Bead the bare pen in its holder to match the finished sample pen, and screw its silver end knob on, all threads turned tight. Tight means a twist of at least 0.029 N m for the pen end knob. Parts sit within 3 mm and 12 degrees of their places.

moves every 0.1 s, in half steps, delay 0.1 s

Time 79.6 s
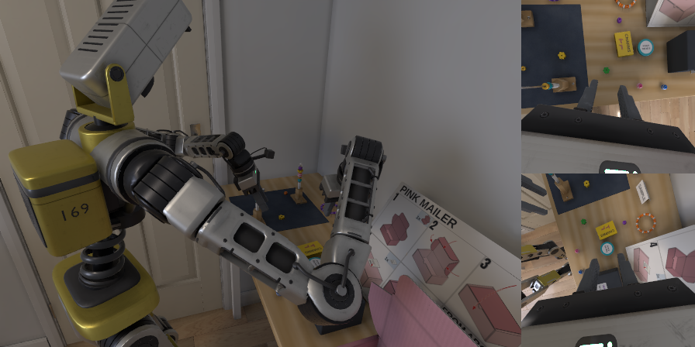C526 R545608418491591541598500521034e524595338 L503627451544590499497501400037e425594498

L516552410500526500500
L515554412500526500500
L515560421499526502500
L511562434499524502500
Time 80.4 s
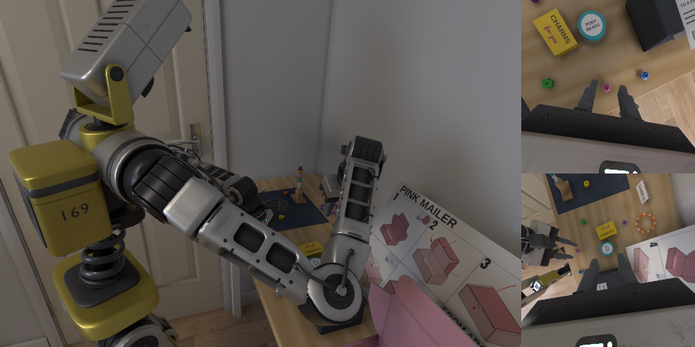C526 R545608418491591541598500521034e524595338 L509650423540591485464501407037e435603481

hold
hold
hold
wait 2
L502514501
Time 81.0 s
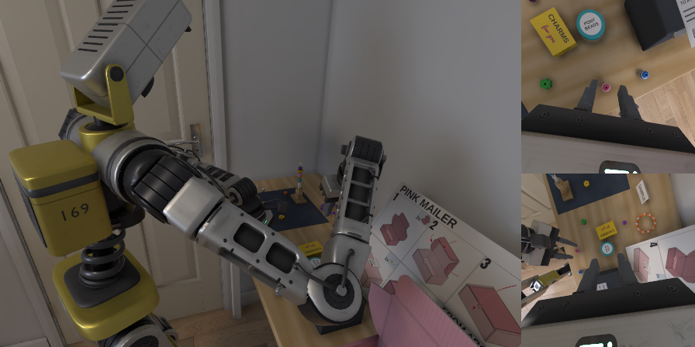C526 R545608418491591541598500521034e524595338 L509650423540590484464500407037e434603481

L503528499
L501534498
L503532499
L501530498
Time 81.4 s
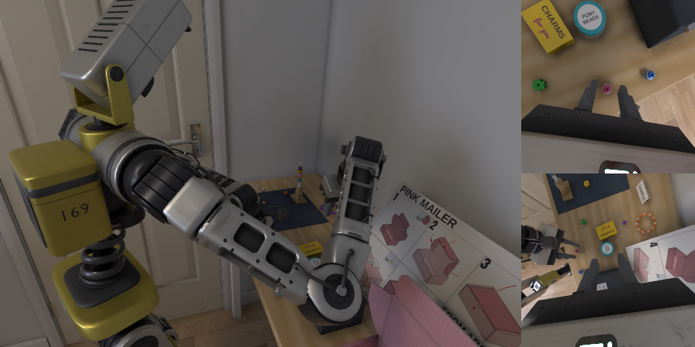C526 R545608418491591541598500521034e524595338 L509656423540590485464500407037e434605480

L500524500
L500512500
hold
hold
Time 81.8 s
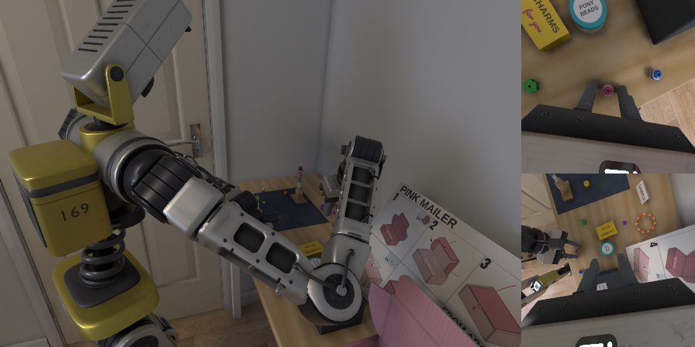C526 R545608418491591541598500521034e524595338 L509661423540590485464500407037e433607479

L500500500500500500463
hold
hold
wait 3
L497480507500494500500
